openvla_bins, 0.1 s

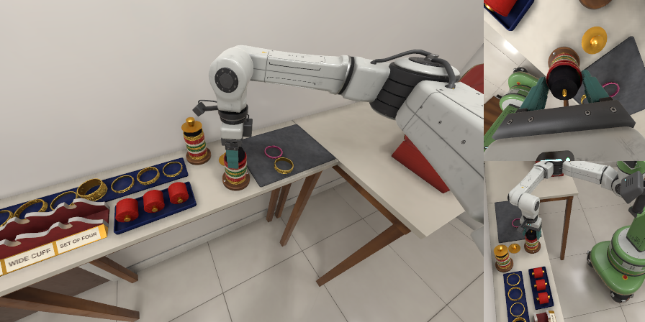R -20 -19 516, 0 69 72, 10 -72 69, 67. Base. Camera 1372, 0 -70 -72

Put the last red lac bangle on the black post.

128 129 129 128 128 128 212 128 128 128
